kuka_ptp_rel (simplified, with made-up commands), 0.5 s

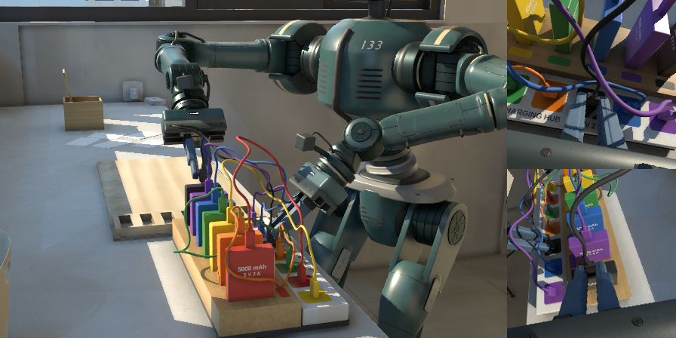R joints 93 25 -97 86 -85 38 -2, 569 49 137, 34 66 -68, 89 -46 0, 12. L joints 92 61 -109 115 -130 37 48, 531 200 59, 64 -33 -69, -46 -89 0, 15. Torso joints 381. Base. Camera 1274 948 431, -66 -71 -25, -74 68 1

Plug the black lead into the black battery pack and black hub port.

R: PTP_REL {A1 -0.91, A2 0.00, A3 0.39, A4 -0.69, A5 0.97, A6 0.04, A7 -1.79}
R: GRIP(0.0)
L: PTP_REL {A1 -0.81, A2 -0.37, A3 0.01, A4 -0.73, A5 -0.50, A6 -0.60, A7 0.16}
L: GRIP(0.0)
